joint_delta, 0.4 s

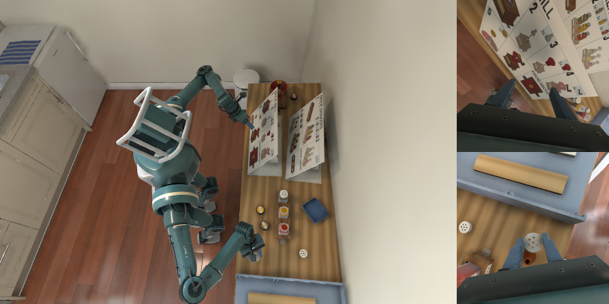R joints 46 87 -69 129 -129 86 122, 322 -440 909, 12 -41 -90, -96 -28 0, 37. L joints 84 50 -65 129 -104 98 103, 419 161 1103, 42 -7 -90, 41 -87 27, 70. Torso joints 431. Base. Camera 296 -589 2192, 0 49 -87, 98 -18 -10

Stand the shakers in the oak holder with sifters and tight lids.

R620399496516518556312463 L500500500500501500500500 B500500500
